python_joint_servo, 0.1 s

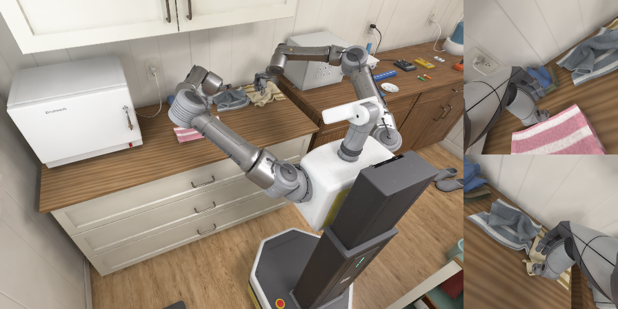R joints 111 43 -104 71 -88 55 -126, 759 -70 561, 0 0 -100, 100 0 0, 28, tips 15 29 134, 25 72 135, 7 73 135, -11 74 131. L joints 110 63 -110 81 -91 48 -130, 747 248 553, 4 0 -100, -100 -8 -4, 32, tips 15 -27 134, 25 -74 135, 6 -75 135, -11 -75 131. Torso joints 539. Base. Camera -358 633 1375, 63 -31 -71, -42 -91 3
right.servo_j([1.945, 0.749, -1.821, 1.241, -1.533, 0.955, -2.196])
right.gripper.move(0.028)
right.move_thumb(0.015, 0.029, 0.134)
right.move_index(0.025, 0.072, 0.135)
right.move_middle(0.007, 0.073, 0.135)
right.move_ring(-0.011, 0.074, 0.131)
left.servo_j([1.925, 1.092, -1.918, 1.419, -1.580, 0.846, -2.265])
left.gripper.move(0.032)
left.move_thumb(0.015, -0.027, 0.134)
left.move_index(0.025, -0.074, 0.135)
left.move_middle(0.006, -0.075, 0.135)
left.move_ring(-0.011, -0.075, 0.131)
torso.move(0.539)
base.move(0.000, 0.000, 0.000)

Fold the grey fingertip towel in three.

right.servo_j([1.927, 0.715, -1.824, 1.193, -1.552, 0.927, -2.194])
right.gripper.move(0.029)
right.move_thumb(0.015, 0.028, 0.134)
right.move_index(0.025, 0.073, 0.135)
left.servo_j([1.932, 1.010, -1.930, 1.367, -1.583, 0.849, -2.209])
left.move_index(0.025, -0.075, 0.135)
